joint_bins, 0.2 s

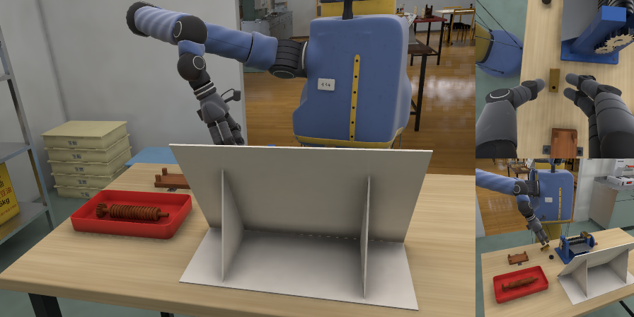R joints 122 50 -113 115 -61 34 150, 670 -171 92, -9 41 -91, 98 22 0, 36, tips 0 -30 176, 15 29 178, -15 29 178. Torso joints 449. Camera 1589 311 492, -82 -43 -38, -44 89 -7

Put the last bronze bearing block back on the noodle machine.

124 129 128 129 130 124 128 61 128 128 128 128 128 128 128 128 128 128
